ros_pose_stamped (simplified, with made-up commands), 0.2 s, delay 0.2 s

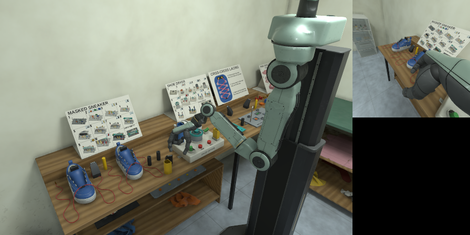R 293 -378 217, 37 21 -91, 53 -85 2, 36, tips 19 18 149, 19 94 150, 8 53 89, -13 49 80. Base. Camera 925 414 952, -55 -69 -47, -78 62 -1
pose: {position: {x: 0.2929, y: -0.3784, z: 0.2166}, orientation: {x: -0.938, y: -0.273, z: -0.210, w: 0.050}}
gripper: {position: 0.0360}
thumb: {thumb_x: 0.0193, thumb_y: 0.0182, thumb_z: 0.1486}
index: {index_x: 0.0193, index_y: 0.0938, index_z: 0.1501}
middle: {middle_x: 0.0082, middle_y: 0.0527, middle_z: 0.0894}
ring: {ring_x: -0.0133, ring_y: 0.0486, ring_z: 0.0797}
base: {forward: 0.0000, left: 0.0000, turn_left: 0.000}

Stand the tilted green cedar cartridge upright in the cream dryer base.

pose: {position: {x: 0.2951, y: -0.3785, z: 0.2159}, orientation: {x: -0.938, y: -0.273, z: -0.208, w: 0.051}}
thumb: {thumb_x: 0.0198, thumb_y: 0.0175, thumb_z: 0.1486}
index: {index_x: 0.0195, index_y: 0.0944, index_z: 0.1501}
middle: {middle_x: 0.0082, middle_y: 0.0528, middle_z: 0.0896}
ring: {ring_x: -0.0133, ring_y: 0.0486, ring_z: 0.0798}
base: {forward: -0.0162, left: 0.0000, turn_left: -0.005}
